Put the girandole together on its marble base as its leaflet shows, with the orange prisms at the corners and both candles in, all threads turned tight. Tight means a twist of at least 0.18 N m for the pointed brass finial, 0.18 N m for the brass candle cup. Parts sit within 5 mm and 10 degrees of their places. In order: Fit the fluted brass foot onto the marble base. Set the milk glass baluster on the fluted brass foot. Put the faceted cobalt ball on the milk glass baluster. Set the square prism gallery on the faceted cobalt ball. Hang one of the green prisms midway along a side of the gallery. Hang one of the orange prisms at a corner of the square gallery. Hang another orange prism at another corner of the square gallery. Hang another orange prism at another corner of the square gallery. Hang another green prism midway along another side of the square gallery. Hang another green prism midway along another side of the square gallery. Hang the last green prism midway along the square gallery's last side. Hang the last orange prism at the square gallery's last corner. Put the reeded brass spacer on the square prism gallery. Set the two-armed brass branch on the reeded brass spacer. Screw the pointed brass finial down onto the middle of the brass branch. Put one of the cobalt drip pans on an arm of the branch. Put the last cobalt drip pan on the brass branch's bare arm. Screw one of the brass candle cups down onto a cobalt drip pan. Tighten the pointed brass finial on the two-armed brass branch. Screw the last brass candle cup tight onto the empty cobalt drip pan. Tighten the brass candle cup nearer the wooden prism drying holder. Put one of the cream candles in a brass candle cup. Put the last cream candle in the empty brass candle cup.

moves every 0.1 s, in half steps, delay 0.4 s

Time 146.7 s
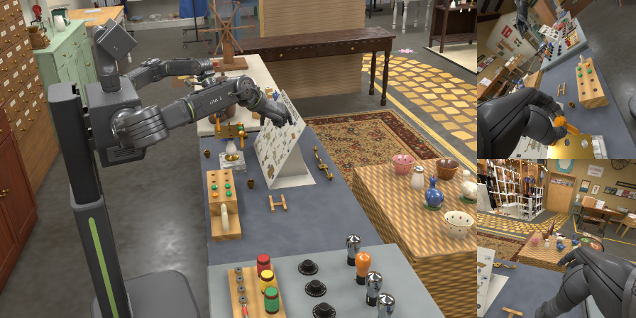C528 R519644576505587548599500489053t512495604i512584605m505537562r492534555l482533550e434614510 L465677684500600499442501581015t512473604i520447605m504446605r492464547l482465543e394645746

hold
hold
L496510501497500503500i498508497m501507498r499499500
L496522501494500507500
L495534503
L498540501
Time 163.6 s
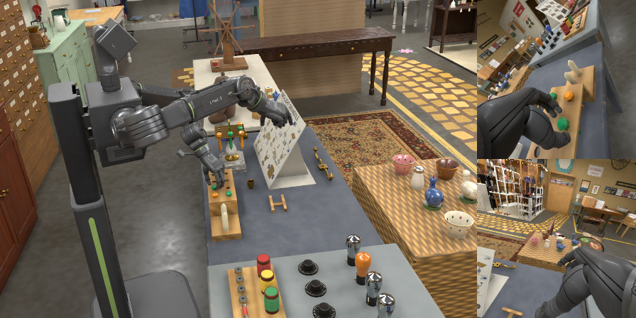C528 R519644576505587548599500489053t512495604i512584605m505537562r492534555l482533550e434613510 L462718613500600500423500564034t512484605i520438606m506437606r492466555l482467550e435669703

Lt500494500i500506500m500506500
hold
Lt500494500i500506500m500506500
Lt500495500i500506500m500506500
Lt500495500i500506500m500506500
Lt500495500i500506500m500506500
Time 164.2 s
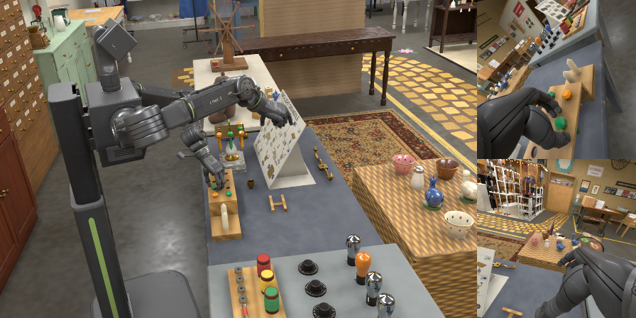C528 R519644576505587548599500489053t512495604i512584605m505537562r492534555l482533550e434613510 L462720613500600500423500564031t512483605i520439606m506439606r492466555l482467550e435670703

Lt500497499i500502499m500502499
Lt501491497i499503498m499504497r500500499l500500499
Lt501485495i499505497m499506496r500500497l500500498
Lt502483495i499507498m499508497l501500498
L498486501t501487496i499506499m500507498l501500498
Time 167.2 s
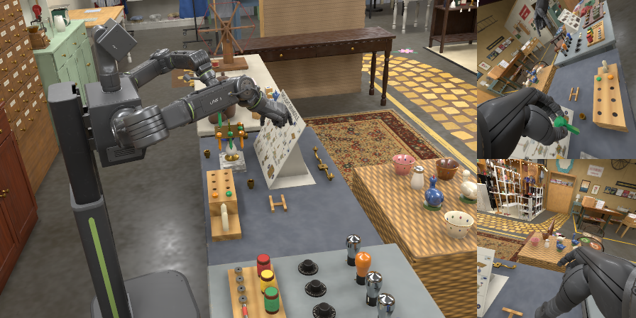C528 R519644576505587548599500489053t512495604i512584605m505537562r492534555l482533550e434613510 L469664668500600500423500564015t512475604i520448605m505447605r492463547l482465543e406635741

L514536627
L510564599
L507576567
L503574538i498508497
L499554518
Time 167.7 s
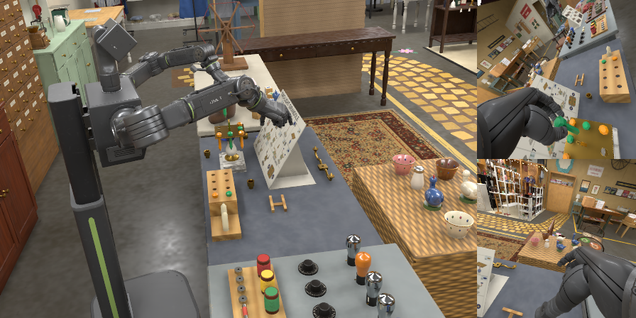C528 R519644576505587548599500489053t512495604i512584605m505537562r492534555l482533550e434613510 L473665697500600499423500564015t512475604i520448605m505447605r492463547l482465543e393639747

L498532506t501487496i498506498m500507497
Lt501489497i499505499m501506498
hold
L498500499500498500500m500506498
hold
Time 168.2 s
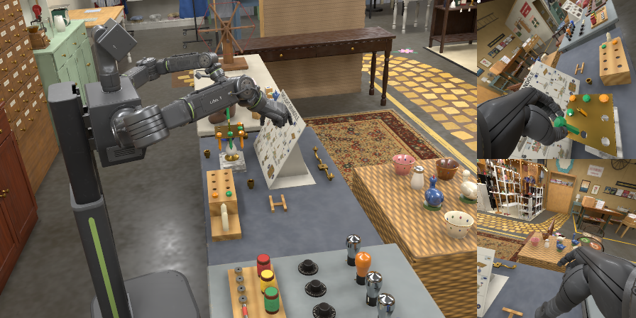C528 R519644576505587548599500489053t512495604i512584605m505537562r492534555l482533550e434613510 L475678711500600500423500564015t512475604i520449605m505447605r492463547l482465543e388645748

hold
hold
L496510499498500499500
L497524497
L497534497
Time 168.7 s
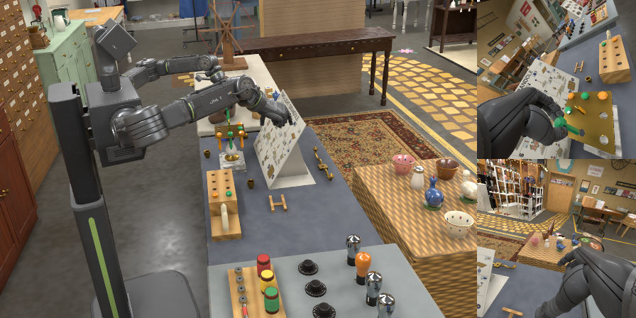C528 R519644576505587548599500489053t512495604i512584605m505537562r492534555l482533550e434613510 L475680711500600500423500564015t512475604i520448606m505446606r492463547l482465543e388646748

L496540499498500499500
L498548499
L498556499
L498562499
L496564499
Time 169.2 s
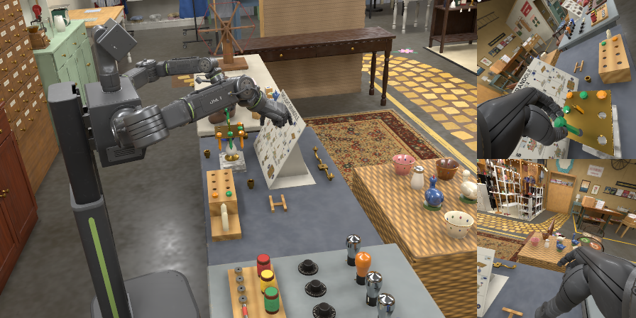C528 R519644576505587548599500489053t512495604i512584605m505537562r492534555l482533550e434613510 L475683711500600499423500564015t512475604i520448606m505446606r492463547l482465543e388647748

L496556499
L498544499
L498528501
hold
hold
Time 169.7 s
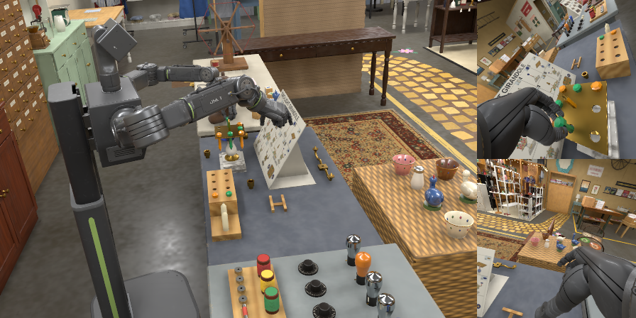C528 R519644576505587548599500489053t512495604i512584605m505537562r492534555l482533550e434613510 L475694711500600498423501564015t512475604i520448606m505446606r492463547l482465543e387651748

hold
hold
Lt501492498i499504498m500505498
Lt500497499i500501499m500502499
Lt500501500i500499500m500499500
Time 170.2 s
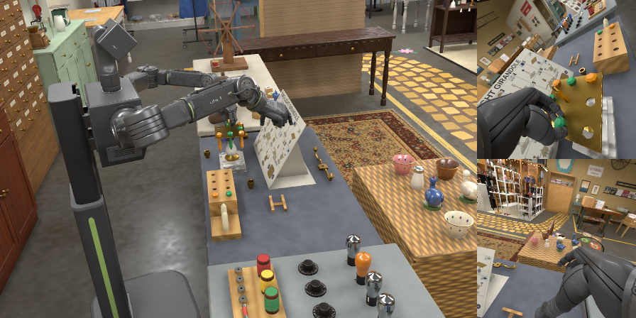C528 R519644576505587548599500489053t512495604i512584605m505537562r492534555l482533550e434613510 L475700711500600498423501564015t512475604i520448606m505446606r492463547l482465543e387653748

Lt500501500i500499501m500498500
Lt500502500i500498500m500498500
Lt500502500i500498500m500498500
Lt500505500i500493500m500495500r500501501l500500501
L498500499t501506500i500492500m500494500r500500503l501502502
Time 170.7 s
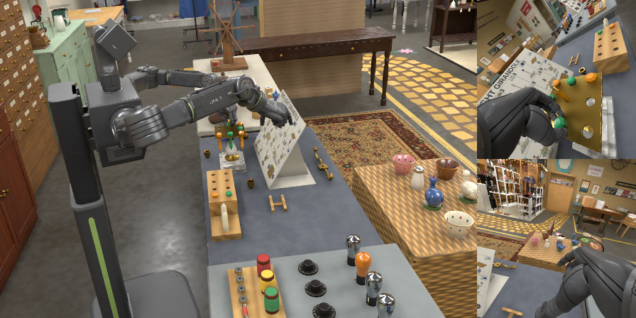C528 R519644576505587548599500489053t512495604i512584605m505537562r492534555l482533550e434613510 L475700711500600499423501564017t512476605i520447605m505446606r492463547l482465543e387653748

Lr500501504l500502504
Lr500503504l500501503
Lr500502504l500500502
Lr500500503l500500501
Lr500500503l500500501
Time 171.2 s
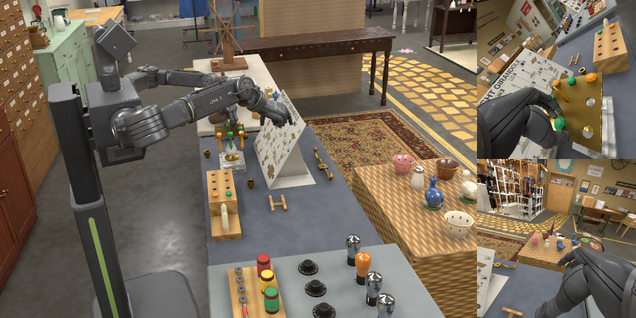C528 R519644576505587548599500489053t512495604i512584605m505537562r492534555l482533550e434613510 L475700711500600499423501564028t512481605i520441606m505440606r492464548l482466544e387653748

L498498499l500500501
L498494499l501500501
L498474499l501500501
L498450499l500500501e501476502
L498418499l500500502
L498396493
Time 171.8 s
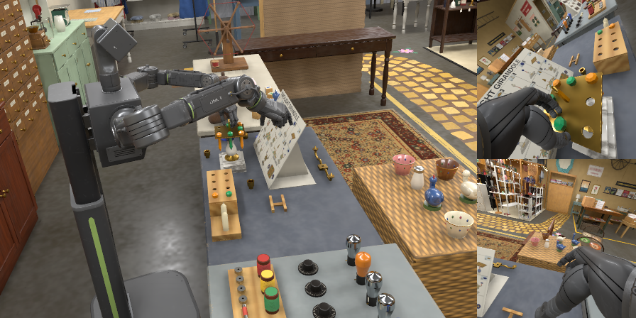C528 R519644576505587548599500489053t512495604i512584605m505537562r492534555l482533550e434613510 L475700711500600499423501564033t513484605i520438606m505438606r492466555l482467547e387653748

L496396463
L497408426
L499432391
L498456368
L499476356e570482475
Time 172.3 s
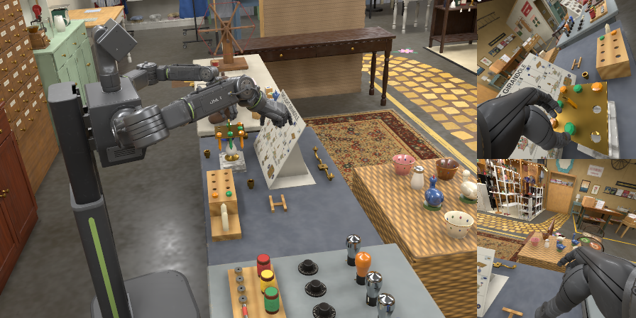C528 R519644576505587548599500489053t512495604i512584605m505537562r492534555l482533550e434613510 L475690711500600499423501563034t513484605i520438606m505438606r492466555l482467550e387649748

L497490349
L497494349
L497498349500500500500
L497498349
L497498349e600484430
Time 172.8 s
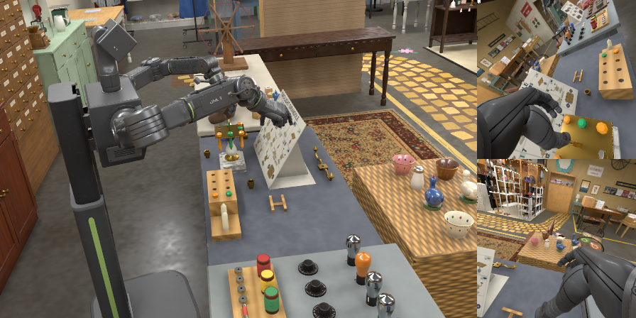C528 R519644576505587548599500489053t512495604i512584605m505537562r492534555l482533550e434613510 L475677691500600499423500563034t513484605i520438606m505438606r492466555l482467550e396644746

L497498349e599482421
L497498349
L497500349
L497500349
L496506351
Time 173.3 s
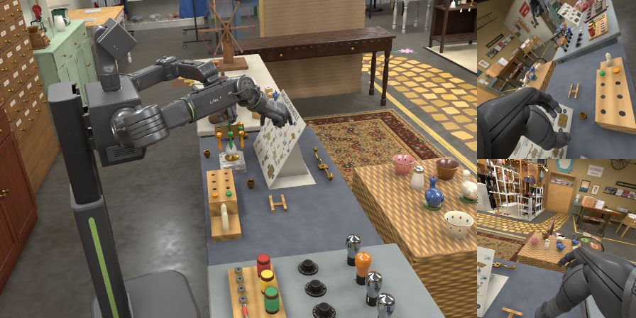C528 R519644576505587548599500489053t512495604i512584605m505537562r492534555l482533550e434613510 L476676661499600500423500563034t513484605i520438606m505438606r492466555l482467550e414642736

L496514353501502498500
L496536359e563508381
L496560372
L496590393
L498612416
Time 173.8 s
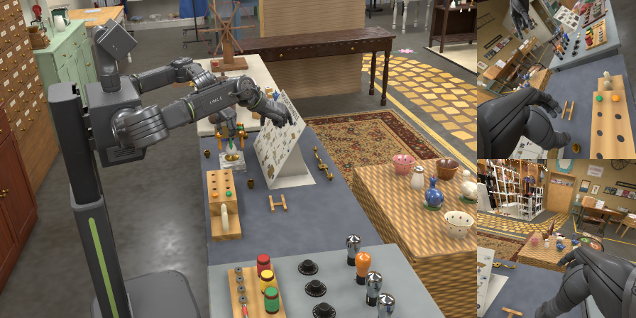C528 R519644576505587548599500489053t512495604i512584605m505537562r492534555l482533550e434613510 L476676630499600500423499563034t513484605i520438606m505438606r492466555l482467550e433639716

L498624443
L498624464
L497606482e494588477
L496582493e489586488
L496550499e489564495
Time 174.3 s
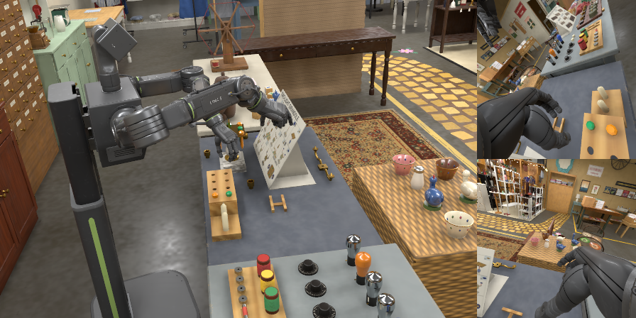C528 R519644576505587548599500489053t512495604i512584605m505537562r492534555l482533550e434613510 L476687607499600501423499564034t513484605i520438606m505438606r492466555l482467550e443644695

hold
hold
hold
hold
hold
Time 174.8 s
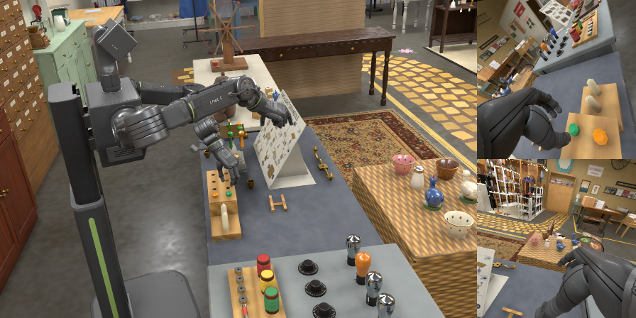C528 R519645576505587548599500489053t512495604i512584605m505537562r492534555l482533550e434613510 L476708600500600500423500564034t513484605i520438606m505438606r492466555l482467550e443660690

L498520501500498500500
L496542501
L496554501e487546494
L496552501e483556495
L496536501e485546495
hold
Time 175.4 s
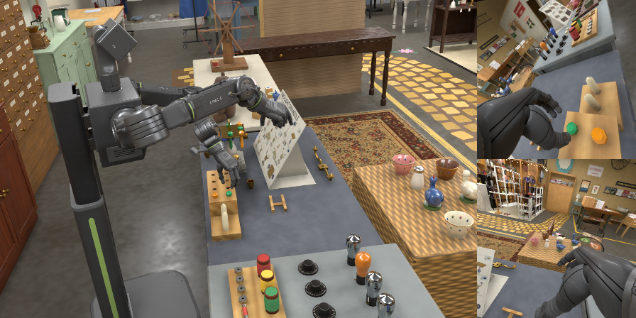C528 R519644576505587548599500489053t512495604i512584605m505537562r492534555l482533550e434613510 L476710601500600500423500564034t513484605i520438606m505438606r492466555l482467550e442662690

L498508501
L498502501
hold
hold
Lt500497500i500503500m500504500
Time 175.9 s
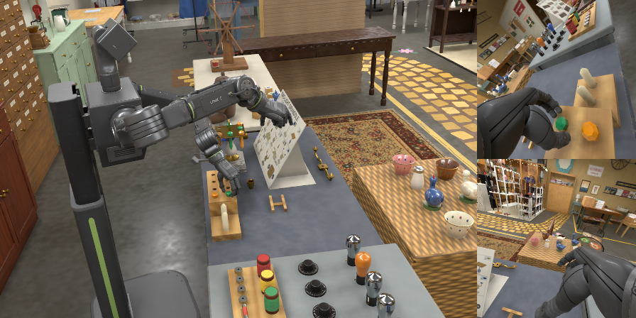C528 R519644576505587548599500489053t512495604i512584605m505537562r492534555l482533550e434613510 L476719600499600500423500563034t513484605i520438606m505438606r492466555l482467550e440670689

Lt500495500i500506500m500506500
Lt500495500m500506500
Lt500495500i500506500m500506499
Lt500495500i500506500m500506499
Lt500496500i500506500m500506500
Lt500501500i500506500m500501500
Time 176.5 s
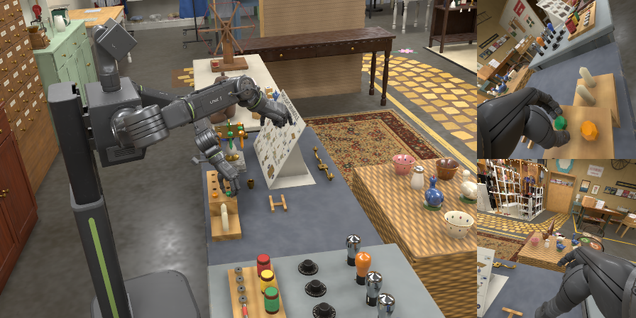C528 R519644576505587548599500489053t512495604i512584605m505537562r492534555l482533550e434613510 L476720601500600500423500563026t513481605i520442606m505442606r492466555l482467550e440671689

Lt500497499i500502499m500502499
Lt501490498i499503499m500504498r500500499l500500499
Lt501484496i499505498m499506498r500500497l500500498
L498494501t501487497i499505499m499505498l501500498
L498476501i499506498m500506498l501499498
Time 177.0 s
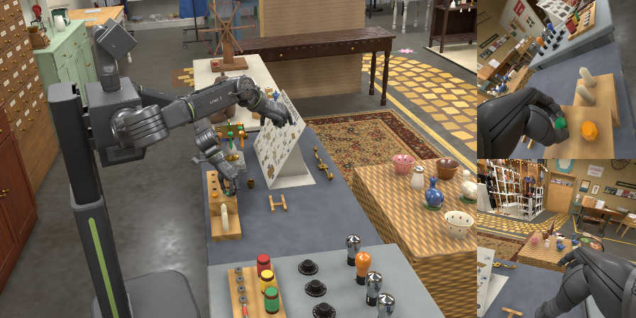C528 R519644576505587548599500489053t512495604i512584605m505537562r492534555l482533550e434613510 L476720600500600500423500563018t513478605i520448606m506447606r492466555l482467550e440671689

L498450501r500500498l501499498
L498420501r500500498
L498398501
L498382501r500500498l500500498e522418504
L497376503e522400504
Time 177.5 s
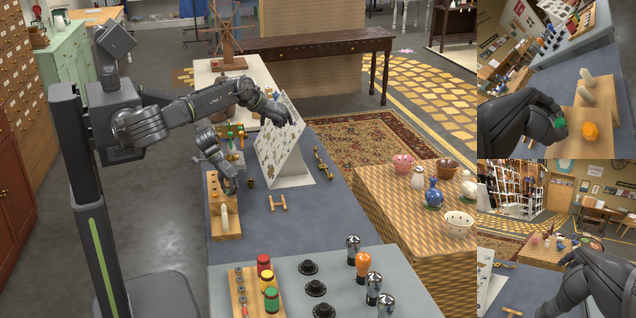C528 R519644576505587548599500489053t512495604i512584605m505537562r492534555l482533550e434613510 L476719601500600500423500563016t513476605i520449606m505447606r492466553l482467548e440670689

L497370512500496500500t501486496i499506498m499507497r500500498l500500498e517380511
Re500500500 L494372527500490500500t501485496i499507498m499508497r500499498l500500498e508366523
L489394566500476500500t502484495m499509496e491372552
L486422602500462500500l500499499e473380577
L484450633500450500500r499499499e457390589
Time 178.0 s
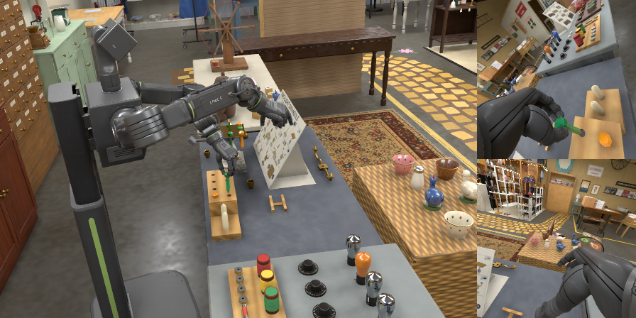C528 R519644576505587548599500489053t512495604i512584605m505537562r492534555l482533550e434613510 L476700601500600500423500563015t513476605i520449605m506447606r492466550l482466545e443659690

L481468647500444500500e443392594
L482480653501442502500e433402591
L482486653501442502500e427410585
L482490653501442502500e424430582
L481490655502440501500e417434576
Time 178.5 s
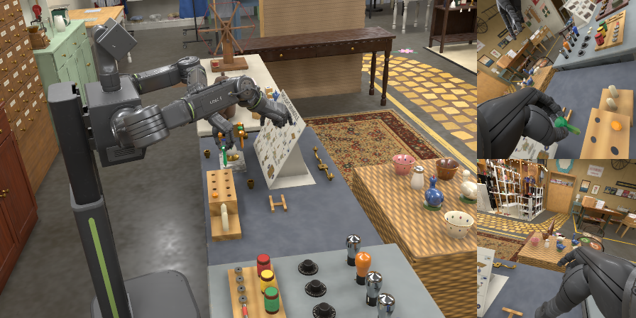C528 R519644576505587548599500489053t512495604i512584605m505537562r492534555l482533550e434613510 L474680617501600500411501546015t513476605i521449606m505448605r492465548l482465543e441634701

L481492657502440501500e413440568
L481492657500440500500e410448563
L481492655499440502500e408454558
L481492655501440502500e409464554
L481492655502440501500e411482553
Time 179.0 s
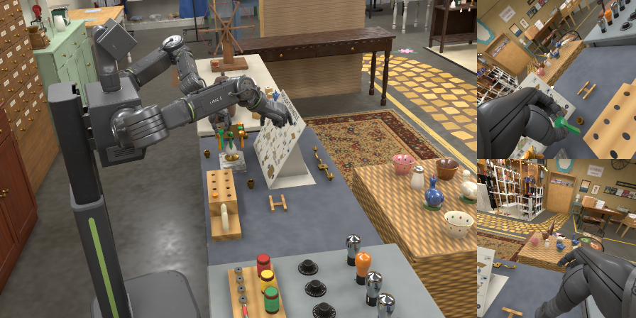C528 R519644576505587548599500489053t512495604i512584605m505537562r492534555l482533550e434613510 L471677644500600500401500512015t513476605i521449606m505448605r491465547l482465543e426617718

L482492653502442501500e415500554
L481496647502444501500e422500546
L481504634502448501500e433498534
L485518600502462501500e458502521
L490532562502476501500t501485495i498508497r500499499e484508512
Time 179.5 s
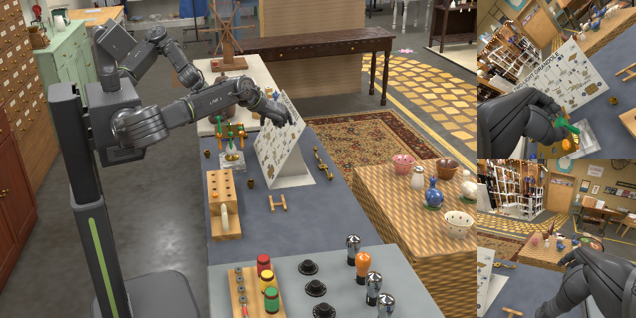C528 R519644576505587548599500489053t512495604i512584605m505537562r492534555l482533550e434613510 L468676674500600499404500472015t513476605i521449606m505448605r491465547l482465543e408609731

L495530530
Lt501487496i498507498m500507497
Lt501489497i499505498m500506497
hold
L496500501m500506498
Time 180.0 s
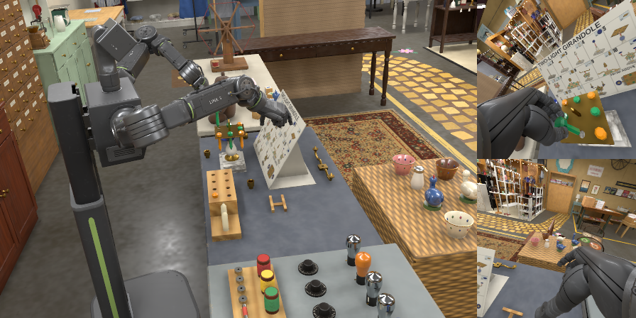C528 R519644576505587548599500489053t512495604i512584605m505537562r492534555l482533550e434613510 L465678698500600500418500443015t513476604i520449605m505448605r491464547l482465543e396610738

hold
hold
hold
L498512499502500501500
L501526498503500503500
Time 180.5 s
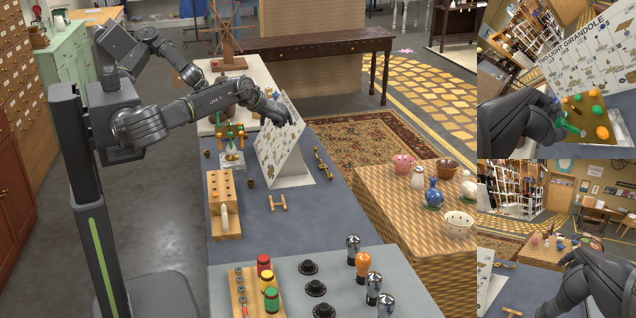C528 R519644576505587548599500489053t512495604i512584605m505537562r492534555l482533550e434613510 L465680699500600500418500442015t513476604i520449605m506448605r491464547l482465543e396610738

L501536498
L500540500
L498548499
L496556501
L496562501e525528499
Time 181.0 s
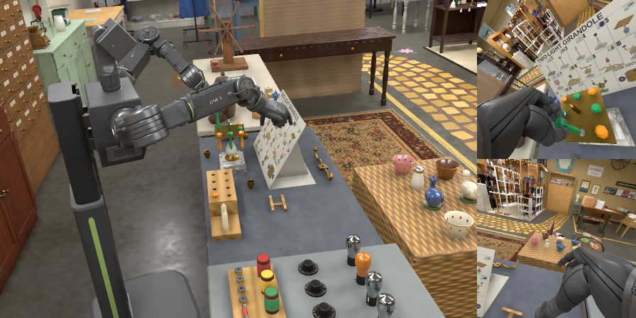C528 R519644576505587548599500489053t512495604i512584605m505537562r492534555l482533550e434613510 L465681699499600501418500442015t513476604i520449605m506448606r491464547l482465543e397611737

L496566501e528530498
L498558501e523524499
L498544499
L498526499
hold
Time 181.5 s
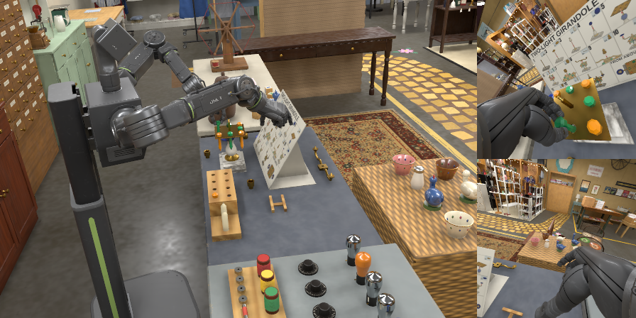C528 R519644576505587548599500489053t512495604i512584605m505537562r492534555l482533550e434613510 L465693699498600502418500442015t513476604i520449605m506448606r491464547l482465543e402615737

hold
hold
L498500501
hold
Lt501491498i499504499m499505498
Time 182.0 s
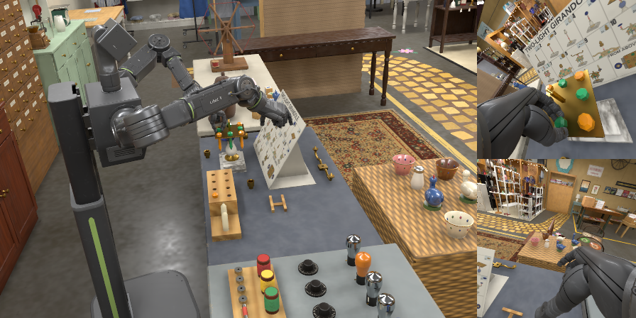C528 R519644576505587548599500489053t512495604i512584605m505537562r492534555l482533550e434613510 L465700698498600502418500442015t513476604i520449605m506448606r491464547l482465543e406619737

Lt500497500i500501500m500502500
Lt500501500i500499500m500499500
Lt500501500i500499500
Lt500502500i500498500m500498500
L498500501t500502500i500497500m500497500
Lt500505500i500493500m500493500r500501501l500500501
Lt500505500i500492500m500492500l500501503
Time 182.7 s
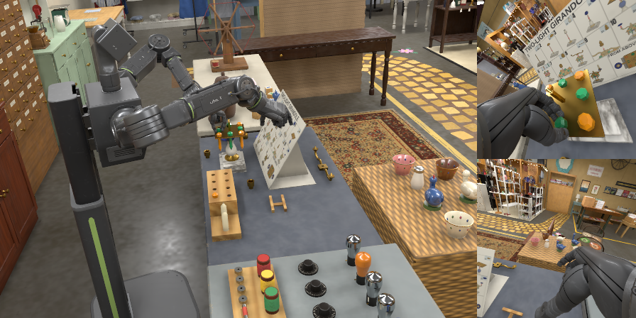C528 R519644576505587548599500489053t512495604i512584605m505537562r492534555l482533550e434613510 L465700698498600502418500442018t513478605i520448605m506447606r491464547l482465543e406619737

Lr500502505
Lr500501504l501502504
L498500499l500500503
Li500499500m500500499r500500502
Ll500500501
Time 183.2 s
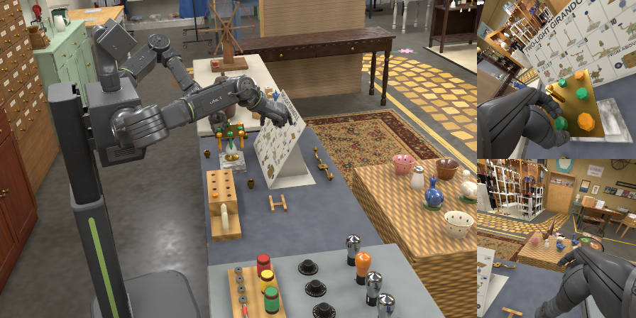C528 R519644576505587548599500489053t512495604i512584605m505537562r492534555l482533550e434613510 L465700699498600502418500442031t512483605i520440605m506439606r491465548l482466545e406619737

Lr500500502l500500501
L498494501
L498478501r500500502l501500501
L496454499r500500502l501501501
L497428495500502500500l501500501
L496412484500506500500l500500501
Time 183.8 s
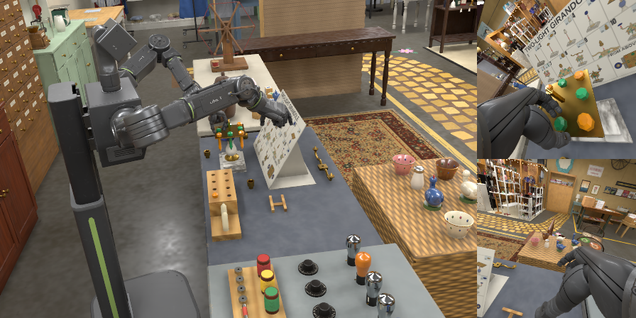C528 R519644576505587548599500489053t512495604i512584605m505537562r492534555l482533550e434613510 L465700698498600502418500442034t512484605i520438605m506437605r491466553l481467549e406619737

L496422451500520500500e492454483
L495442411500534500500e520458466
L496468380498546499500e543464454
L496484367498550499500
L495494361498554499500
